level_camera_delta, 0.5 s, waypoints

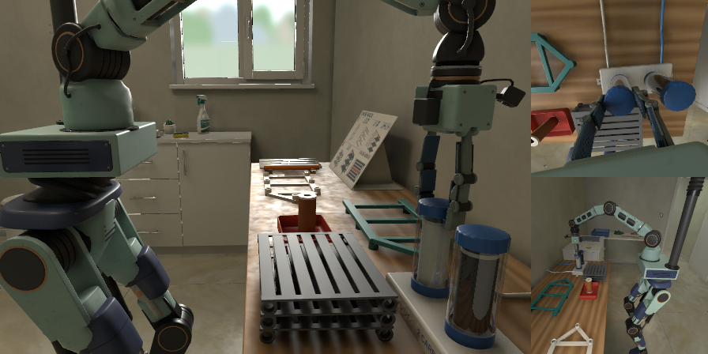R 265 176 532, 0 100 1, 21 1 -98, 57. Base. Camera 354, 0 23 97, 100 1 0

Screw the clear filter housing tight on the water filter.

R499502499499547501484 B500500500
